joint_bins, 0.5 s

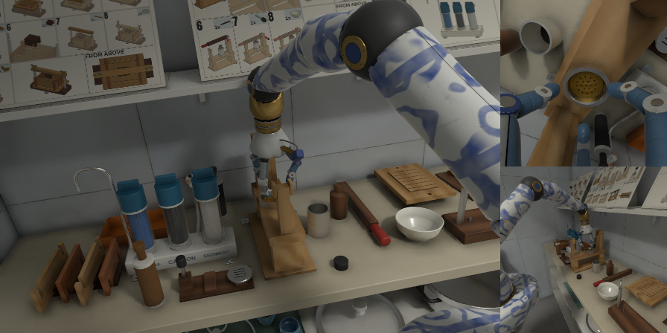R joints -27 43 -12 72 5 58 -71, 632 184 169, 16 -2 -99, 6 100 -1, 65, tips 0 -41 147, 35 20 147, -35 20 146. Torso joints 536. Camera -132 354 585, 89 -14 -43, -20 -97 -11

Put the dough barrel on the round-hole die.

126 105 113 185 109 79 113 140 128 123 128 133 130 128 123 130 128 128
